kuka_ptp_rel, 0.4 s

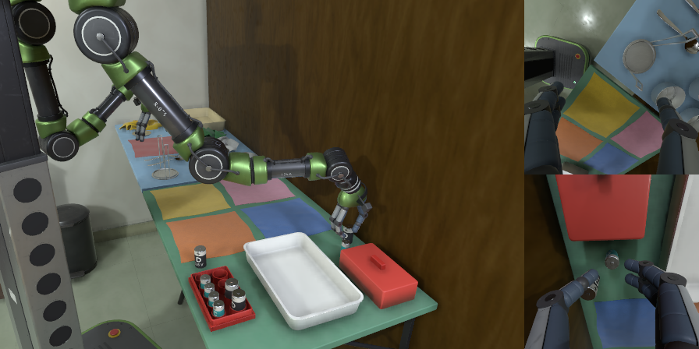R joints 43 30 64 16 -56 155, 561 -628 890, 0 0 -100, -92 38 0, 36, tips 0 -27 146, 12 26 146, -12 26 146. L joints -6 -2 131 -10 -90 -168, 462 202 1026, 0 0 -100, 98 17 0, 126, tips 0 75 145, 12 -74 147, -12 -74 147. Torso joints 698. Base. Camera -408 -1111 1523, 70 60 -40, 66 -75 3

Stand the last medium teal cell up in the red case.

R: PTP_REL {A1 0.07, A2 0.60, A3 -6.11, A4 1.25, A5 5.27, A6 -2.05}
R: GRIP(36.3)
